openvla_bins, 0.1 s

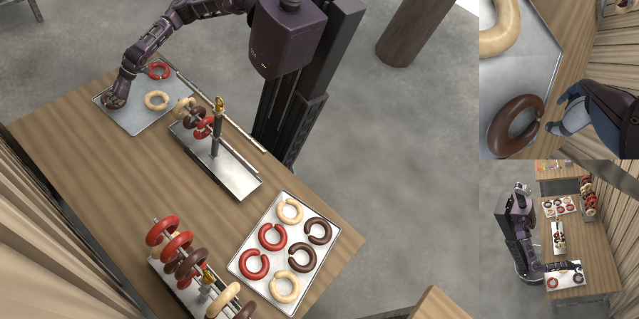R -495 -241 1337, -76 25 60, 10 96 -28, 24, tips 13 14 105, 13 65 105, 5 37 62, -9 34 55, -18 32 50. Base. Camera 1158, 12 -50 -86

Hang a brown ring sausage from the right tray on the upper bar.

127 133 136 128 128 128 74 128 128 128 128 128 128 128 128 128 128 128 128 128 128 128 128 128 128
